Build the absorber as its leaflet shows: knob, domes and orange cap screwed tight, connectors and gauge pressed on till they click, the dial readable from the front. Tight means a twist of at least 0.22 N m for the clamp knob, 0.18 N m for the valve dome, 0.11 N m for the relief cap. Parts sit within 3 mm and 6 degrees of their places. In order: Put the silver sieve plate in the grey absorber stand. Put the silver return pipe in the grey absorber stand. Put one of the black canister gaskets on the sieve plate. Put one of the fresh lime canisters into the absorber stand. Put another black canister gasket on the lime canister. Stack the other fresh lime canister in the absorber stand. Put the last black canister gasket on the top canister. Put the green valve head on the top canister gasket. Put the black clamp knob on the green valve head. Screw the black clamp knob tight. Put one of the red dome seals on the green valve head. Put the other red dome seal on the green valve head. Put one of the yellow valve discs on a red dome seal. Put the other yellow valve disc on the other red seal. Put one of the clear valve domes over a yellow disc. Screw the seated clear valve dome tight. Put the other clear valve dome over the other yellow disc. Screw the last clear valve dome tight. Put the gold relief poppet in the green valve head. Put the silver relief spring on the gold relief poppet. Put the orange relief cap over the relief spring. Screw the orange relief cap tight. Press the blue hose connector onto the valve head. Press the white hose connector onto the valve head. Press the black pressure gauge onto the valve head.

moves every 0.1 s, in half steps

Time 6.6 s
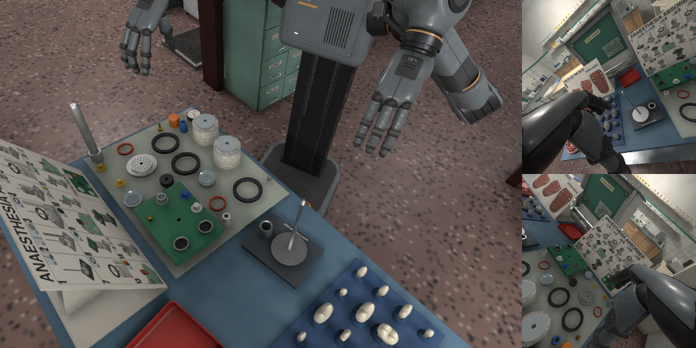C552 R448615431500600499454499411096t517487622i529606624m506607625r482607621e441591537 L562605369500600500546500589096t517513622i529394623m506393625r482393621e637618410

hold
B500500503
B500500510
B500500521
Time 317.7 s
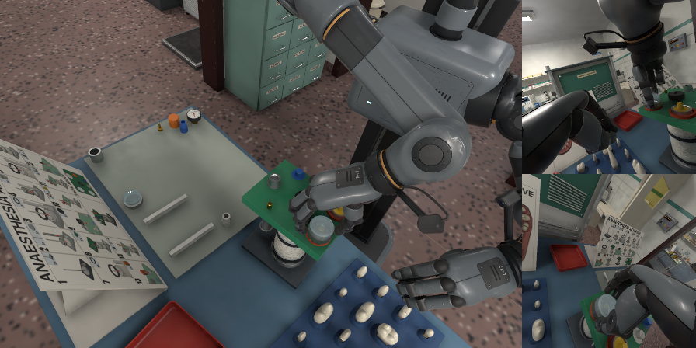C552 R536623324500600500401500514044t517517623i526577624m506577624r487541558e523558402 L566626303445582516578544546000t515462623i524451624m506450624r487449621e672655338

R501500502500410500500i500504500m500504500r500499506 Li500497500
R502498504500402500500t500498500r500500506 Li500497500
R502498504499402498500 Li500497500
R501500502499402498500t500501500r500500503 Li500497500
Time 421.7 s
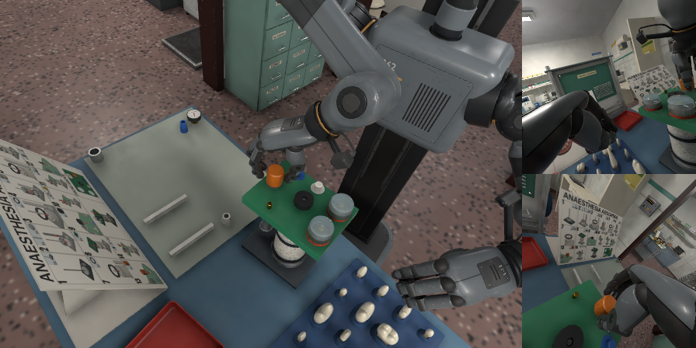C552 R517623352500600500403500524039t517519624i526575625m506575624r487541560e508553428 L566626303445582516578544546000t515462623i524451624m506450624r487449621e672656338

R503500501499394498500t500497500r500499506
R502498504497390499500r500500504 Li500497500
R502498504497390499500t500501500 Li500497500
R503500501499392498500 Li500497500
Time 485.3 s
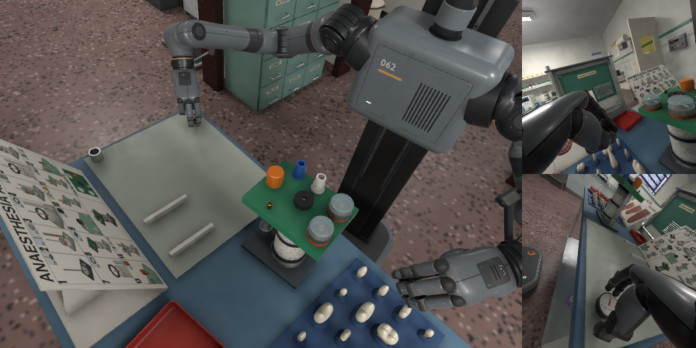C552 R463675450500600500518500402059t517509624i527584625m506585625r487540567e533645510 L566625303445582516578544546000t515462623i524451624m506450624r487449621e672656338

Rt500505500i500495500m500495500 Li500497500
Rt500504500i500495500m500495500 Li500497500
Rt500504500i500495500m500495500 Li500498500
Rt500504500i500495500m500495500
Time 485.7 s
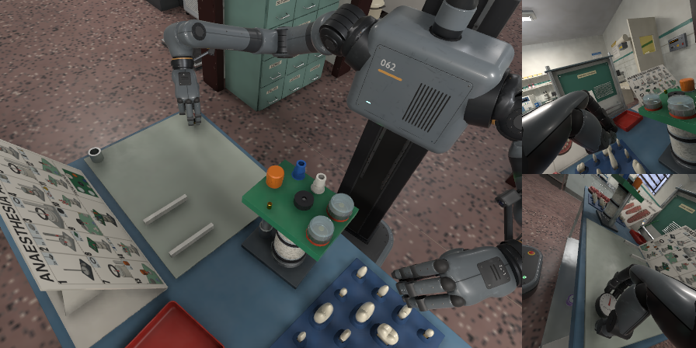C552 R463675450500600500518500402046t517515624i526577625m506578625r487540567e533645510 L566625303445582516578544546000t515462623i524451624m506450624r487449621e672656338

Rt500504500i500495500m500495500
Rt500504500i500495500m500495500 Li500497500
Rt500504500i500495500m500495500 Li500497500
Rt500501500i500499500m500499500 Li500497500
Rt500506499i500498499m500498499r500500499 Li500497500
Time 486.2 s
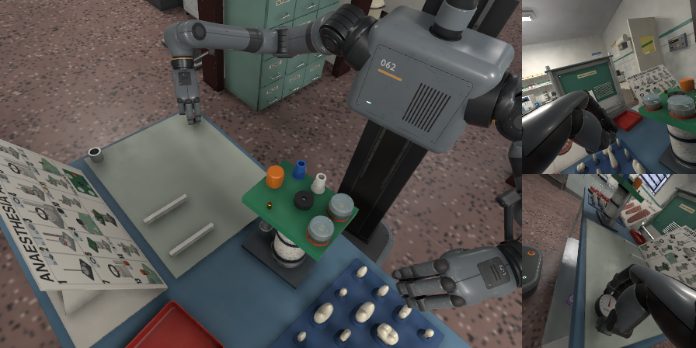C552 R463675450500600500518500402039t517517624i526573625m506572625r487540567e533645510 L566625303445582516578544546000t515462623i524451624m506450624r487449621e672656338

Rt501511498i500496499m500497498r500500497 Li500497500
Rt501514498i500494499m500495498 Li500497500
R500498500m500494498r500500497 Li500497500
R500492500t501513498i499492499m500493499r500500497 Li500497500
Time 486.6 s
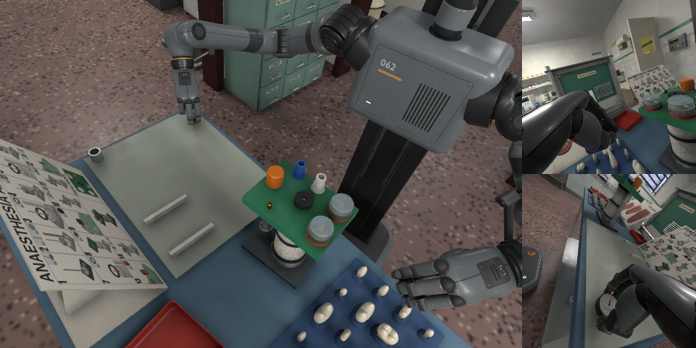C552 R463675450500600500518500402037t517519623i526573625m506573624r487540564e533645510 L566625303445582516578544546000t515462623i524451624m506450624r487449621e672656338

R500482500r500500497 Li500497500
R502468499r500500497 Li500497500
R502458499r500500497 Li500497500
R500462500 Li500497500
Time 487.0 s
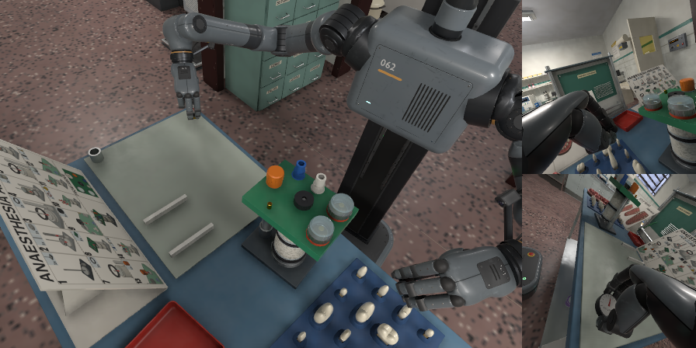C552 R463668450500600500519500402037t517519624i526573625m506572625r487540560e532644510 L566625303445582516578544546000t515462623i524451624m506450624r487449621e672656338

R500472500r500501498 Li500497500
R500486500 Li500497500
R500496500 Li500497500
Rr500501499 Li500498500
hold
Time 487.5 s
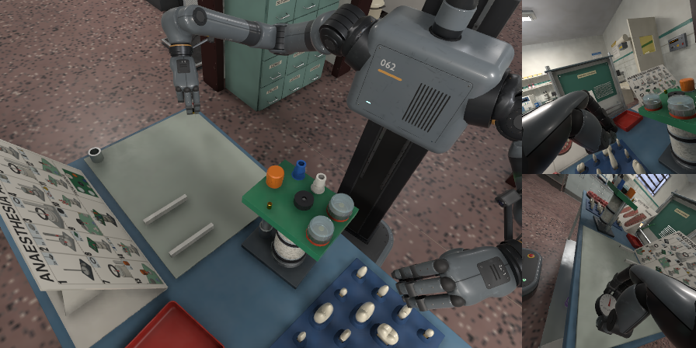C552 R463665450500600500518500402037t517519624i526573625m506572625r487542557e531643510 L566625303445582516578544546000t515462623i524451624m506450624r487449621e672656338

hold
Rr500501499 Li500497500
R502498499 Li500497500
R504494489500502500500 Li500497500
R506488475500506500500 Li500497500
R512476450500512500500 Li500497500
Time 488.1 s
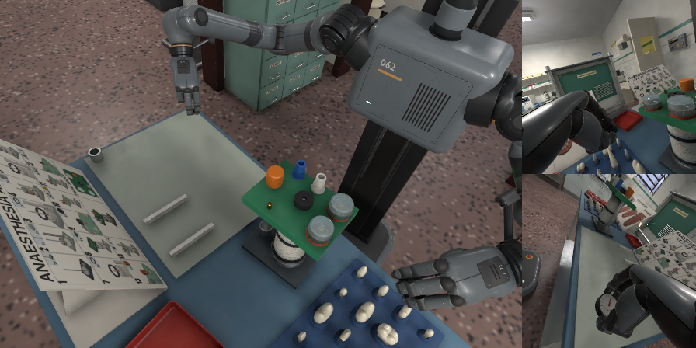C552 R464664447500600500516500401037t517519624i526573625m506572625r486543557e531643510 L566625303445582516578544546000t515462623i524451624m506450624r487449621e672656338

R520466429500516500500e485492496 Li500497500
R523458414500520500500 Li500497500
R524456407500522500500 Li500497500
R524456407498522501500 Li500497500
